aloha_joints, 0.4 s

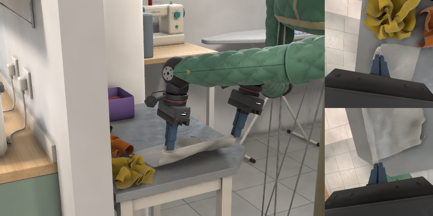R joints 0 -5 -53 109 -16 -99 39, 454 228 71, 32 5 -95, 17 -99 0, 2. L joints 47 51 -76 108 51 -76 67, 675 266 71, 13 2 -99, 16 -99 0, 2. Torso joints 891. Base. Camera 1019 1442 560, -25 -92 -30, -96 27 -2
[0.823, 0.896, -1.329, 1.879, 0.893, -1.321, 1.174, 0.02, 0.006, -0.092, -0.933, 1.906, -0.279, -1.730, 0.682, 0.01, 0.891, 0.000, 0.000, 0.000]

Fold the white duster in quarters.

[0.820, 0.900, -1.327, 1.878, 0.888, -1.316, 1.182, 0.00, 0.010, -0.089, -0.938, 1.904, -0.268, -1.734, 0.688, 0.00, 0.892, 0.000, 0.000, 0.000]
